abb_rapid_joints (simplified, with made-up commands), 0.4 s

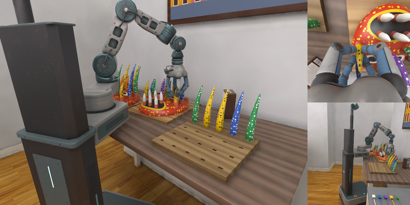R joints -16 78 19 109 -1 52 -86, 394 -272 924, 0 2 -100, 91 42 1, 24, tips 0 -20 156, 23 0 156, 0 22 157, -20 0 156. Torso joints 588. Base. Camera -567 -506 1203, 88 34 -32, 35 -94 -3
MoveAbsJ [-16.4,78.3,19.0,109.3,-1.0,52.3,-86.3], v10, fine, tool0;
g_MoveTo 23.8;
Set_thumb [0.0,-20.5,156.0];
Set_index [22.8,0.0,156.3];
Set_middle [0.0,22.3,156.9];
Set_ring [-19.9,0.0,155.7];
Set_torso [587.6];
Set_base [0.0,0.0,0.0];

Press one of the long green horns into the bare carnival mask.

MoveAbsJ [-12.5,76.0,12.6,102.9,0.1,64.3,-87.6], v200, fine, tool0;
g_MoveTo 31.5;
Set_thumb [0.0,-24.6,156.6];
Set_index [25.7,0.0,156.7];
Set_middle [0.0,25.4,157.5];
Set_ring [-25.2,0.0,157.0];
